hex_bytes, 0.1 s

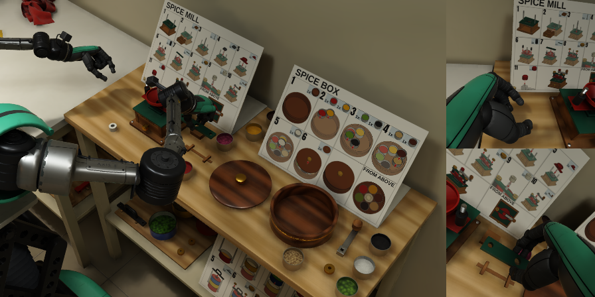R -78 1108 1156, -4 100 4, 65 0 76, 20, tips 15 29 124, 23 64 125, 7 64 125, -10 42 56, -22 41 51. L -373 1103 1387, 60 73 -31, -48 2 -88, 15, tips 15 -26 124, 15 -69 125, 7 -43 74, -10 -41 66, -21 -39 59. Base. Camera 1231, 0 72 69, 100 0 0

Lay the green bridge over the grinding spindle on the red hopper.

87280870D7FB8007F4F23800800800800800800800800800800800800800800800800800800800800800D81800800800800800800800800800800800800800800800800800800
